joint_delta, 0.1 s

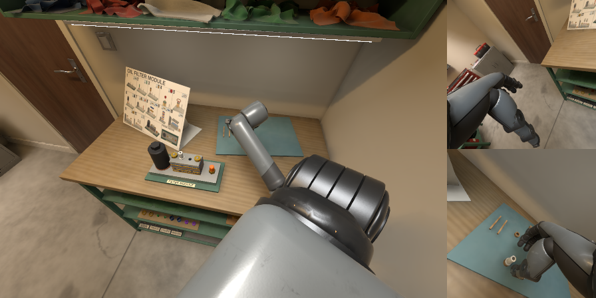R joints -10 19 23 119 1 -86 37, 407 -541 93, 1 1 -100, 59 -81 0, 42, tips 17 17 123, 26 76 125, 6 75 124, -13 40 67. L joints 20 47 -7 128 39 -97 36, 542 272 254, 0 0 -100, -100 0 0, 96, tips 17 13 122, 29 -106 123, 6 -107 125, -18 -107 121. Torso joints 731. Base. Head -48 48. Camera 103 -59 624, 45 -50 -74, -74 -67 0

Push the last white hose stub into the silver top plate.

R495498502492499515498499t500500500i500500500m500500500r500500500 B500500500
